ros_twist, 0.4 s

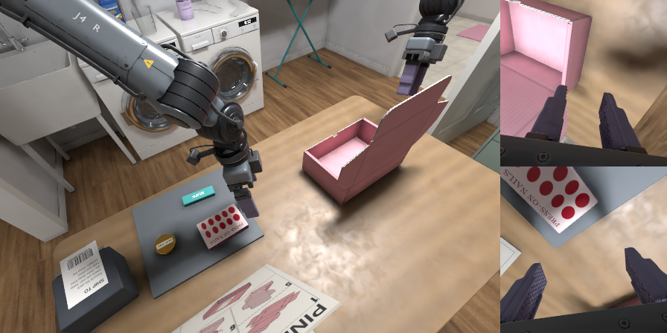R 370 -296 958, 16 11 -98, -89 45 -9, 94. L 352 213 1021, 28 -39 -88, -4 91 -42, 40. Base. Camera 658 -411 1418, -60 26 -76, 49 87 -9

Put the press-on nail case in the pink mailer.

right_twist: {linear: {x: -0.012, y: -0.178, z: -0.039}, angular: {x: -0.29, y: 0.27, z: 1.04}}
right_gripper: {position: 0.094}
left_twist: {linear: {x: 0.000, y: 0.000, z: 0.000}, angular: {x: 0.00, y: 0.00, z: 0.00}}
left_gripper: {position: 0.040}
cmd_vel: {linear: {x: 0.000, y: 0.000}, angular: {z: 0.000}}
